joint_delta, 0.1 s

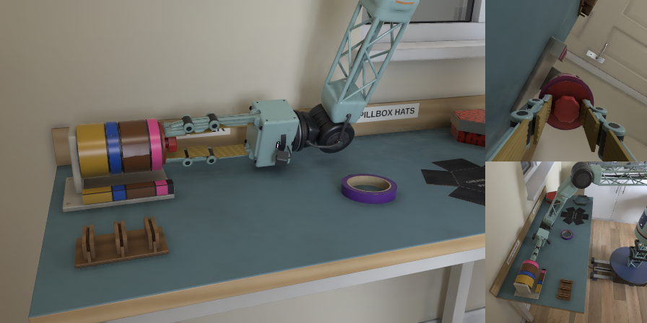R joints -12 84 69 101 84 -86, 916 527 81, 0 100 0, -38 0 93, 51. Torso joints 225. Camera 52 663 350, 90 -28 -34, -30 -95 0

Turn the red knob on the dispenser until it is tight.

R500500501500499503483
